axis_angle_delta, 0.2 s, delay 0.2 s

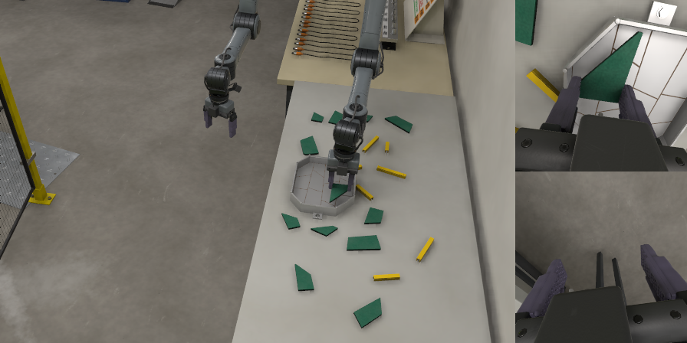R 491 -101 59, 0 0 -100, 0 -100 0, 94. L 535 398 65, 0 1 -100, 36 -93 -1, 49. Base. Camera 1816 892 1301, -64 -40 -66, -54 84 1

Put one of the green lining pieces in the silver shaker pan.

right position: 0.0 0.0 0.0
left position: 0.0 0.0 -3.1; rotation: 0.16 -0.54 -0.83 0.2; gripper: 3.9
